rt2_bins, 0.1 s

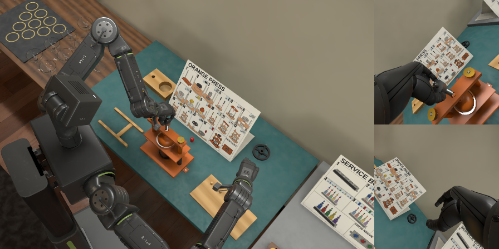R 560 -315 377, 35 25 -91, 74 52 42, 23, tips 12 15 104, 13 64 105, 5 37 62, -8 34 55, -18 33 50. L 455 42 297, 2 0 -100, -100 -8 -2, 15, tips 13 -20 104, 13 -57 105, 6 -38 53, -8 -36 47, -18 -35 43. Base. Camera 32 -661 1622, 31 42 -85, 84 -54 5

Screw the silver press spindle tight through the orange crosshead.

0 128 128 128 128 128 128 183 128 128 128 128 128 128 128 128 128 128 128 128 128 128 128 128 128 127 127 128 129 254 128 128 128 128 128 128 128 128 128 128 128 128 128 128 128 128 128 128
